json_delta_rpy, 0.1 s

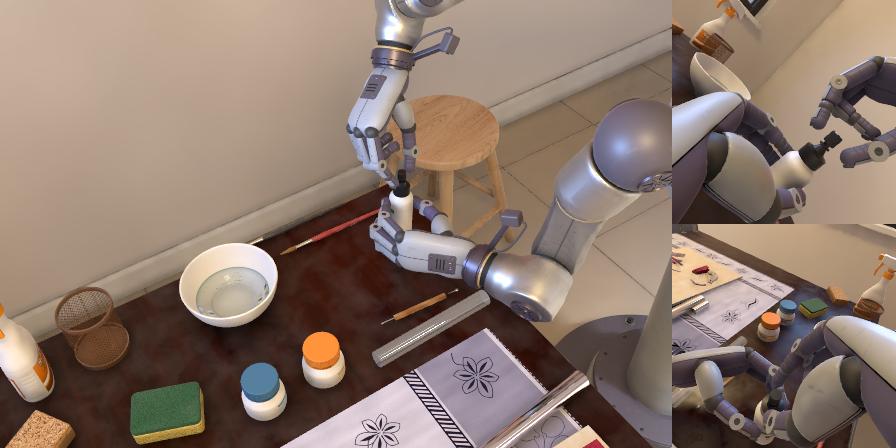R 594 169 170, -28 22 -93, 63 77 -1, 9, tips 16 29 137, 24 73 138, 5 36 99, -11 31 88. L 590 178 105, 40 -91 -11, -91 -40 -7, 30, tips 16 -27 136, 25 -74 137, 6 -74 137, -14 -73 133. Camera 531 990 901, 14 -69 -71, -99 -12 -7

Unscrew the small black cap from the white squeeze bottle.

{"right": {"position": {"x": -0.2, "y": 0.2, "z": -0.3}, "rotation": {"roll": 2.1, "pitch": 1.9, "yaw": -2.6}}, "left": {"grip": 0.15}}
